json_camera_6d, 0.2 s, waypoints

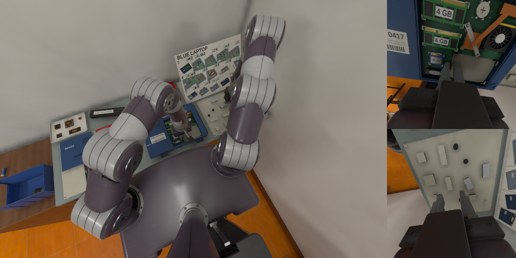R 207 -137 890, 0 41 91, -40 -84 37, 40. L -61 37 867, 1 41 91, 92 -37 16, 11. Base. Camera 862, 0 -40 -91
{"right": {"position": [0.207, -0.137, 0.890], "rotation": [-0.917, 0.364, -0.165, -0.400, -0.839, 0.370], "gripper": 0.040}, "left": {"position": [-0.061, 0.037, 0.867], "rotation": [-0.403, -0.831, 0.384, 0.915, -0.371, 0.158], "gripper": 0.011}, "base": [0.000, 0.000, 0.000]}

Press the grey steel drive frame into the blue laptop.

{"right": {"position": [0.207, -0.137, 0.890], "rotation": [-0.917, 0.365, -0.164, -0.400, -0.839, 0.370], "gripper": 0.040}, "left": {"position": [-0.061, 0.038, 0.867], "rotation": [-0.405, -0.830, 0.384, 0.914, -0.372, 0.160], "gripper": 0.012}, "base": [0.000, 0.000, 0.000]}
